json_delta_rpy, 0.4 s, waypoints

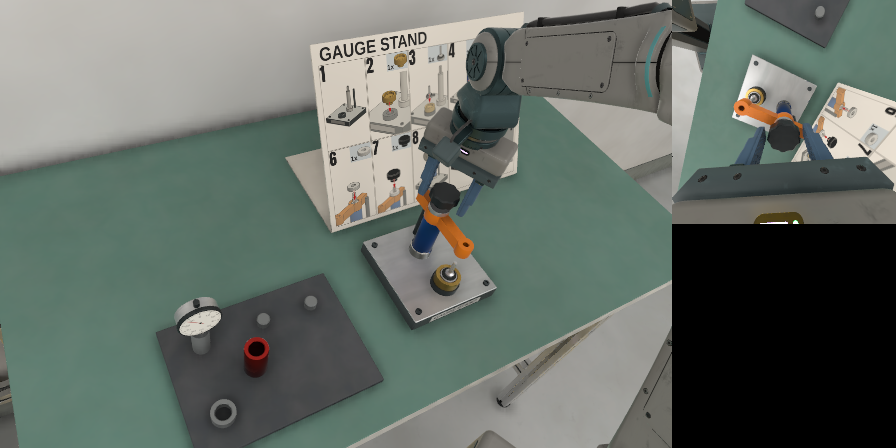R 385 -318 1018, 0 -1 -100, 100 6 0, 52. Base. Camera 280 222 1537, 28 -58 -77, -80 -58 15

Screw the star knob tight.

{"arm": {"position": {"x": -0.4, "y": 0.0, "z": -0.2}, "rotation": {"roll": 0.0, "pitch": 0.1, "yaw": 24.5}}}
